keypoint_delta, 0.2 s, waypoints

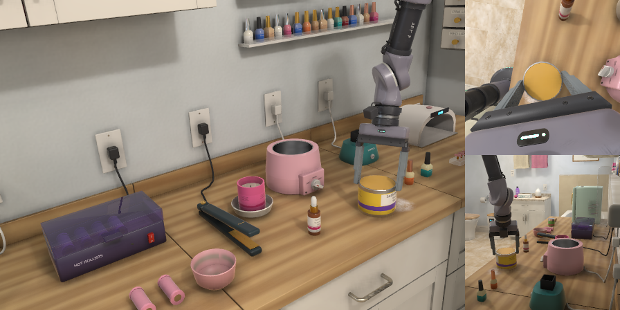R 327 478 962, -16 96 -24, -84 0 54, 91. Camera 553, -3 36 93, 100 8 0

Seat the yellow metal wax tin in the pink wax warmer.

R500496500485499510515499490
